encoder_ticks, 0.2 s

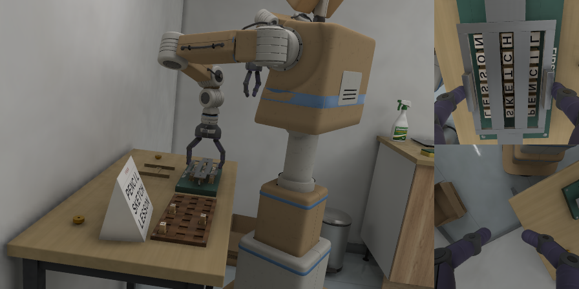R joints 120 28 -100 112 -84 26 83, 352 -206 309, 0 0 -100, 0 100 0, 36, tips 0 -27 146, 0 26 147. L joints 85 15 -111 110 -70 -12 35, 296 141 70, 0 0 -100, 85 52 0, 97, tips 0 59 146, 0 -54 147. Torso joints 631. Base. Camera -463 1153 443, 56 -79 -23, -80 -59 11
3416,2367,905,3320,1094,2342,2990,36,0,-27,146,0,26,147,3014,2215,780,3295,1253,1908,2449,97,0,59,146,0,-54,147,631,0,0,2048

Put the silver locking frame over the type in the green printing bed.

3416,2367,905,3320,1094,2342,2990,37,0,-27,146,0,26,147,3007,2218,775,3298,1257,1894,2448,82,0,41,147,0,-26,145,631,0,0,2048
